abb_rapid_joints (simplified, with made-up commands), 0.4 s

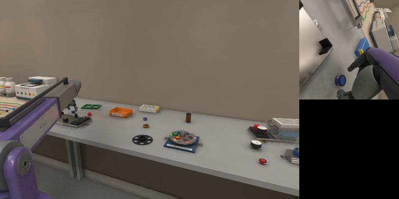R joints -29 94 241 26 -59 -75, 747 458 30, 39 0 -92, 1 100 0, 26, tips 15 16 122, 16 79 123, 6 36 87, -8 31 78, -18 32 70. Torso joints 516. Base. Camera -132 -501 431, 88 38 -27, 40 -92 0
MoveAbsJ [-28.7,94.4,241.2,25.7,-59.4,-74.9], v10, fine, tool0;
g_MoveTo 26.4;
Set_thumb [15.2,16.1,121.8];
Set_index [15.6,78.8,123.1];
Set_middle [6.4,36.3,86.7];
Set_ring [-8.3,31.0,78.3];
Set_little [-18.1,32.4,70.2];
Set_torso [516.3];
Set_base [0.0,0.0,0.0];

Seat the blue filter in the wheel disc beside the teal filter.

MoveAbsJ [-28.8,93.5,240.5,25.9,-58.6,-75.3], v30, fine, tool0;
g_MoveTo 9.8;
Set_thumb [15.3,25.5,121.8];
Set_index [16.1,61.2,122.1];
Set_middle [6.3,36.3,86.0];
Set_ring [-8.3,30.8,77.4];
Set_little [-17.8,32.7,70.7];
Set_base [0.0,0.2,0.0];
